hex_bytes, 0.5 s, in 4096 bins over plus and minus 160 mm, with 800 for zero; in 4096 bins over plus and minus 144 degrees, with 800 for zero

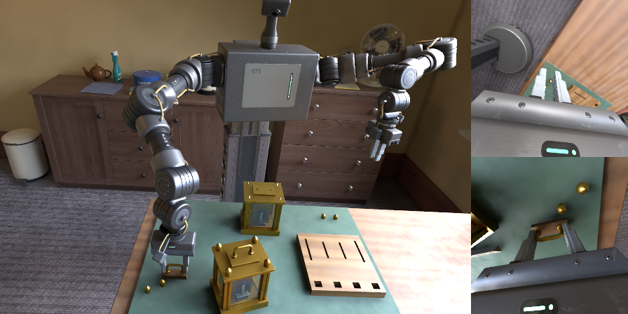R -121 720 606, 0 100 0, -100 0 0, 49. L 544 527 984, 0 100 0, 38 0 -92, 14. Base. Camera 765, 3 50 87, 100 -7 0

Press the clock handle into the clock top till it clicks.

73371952B800800800A4E800800800800800800DF1800800800
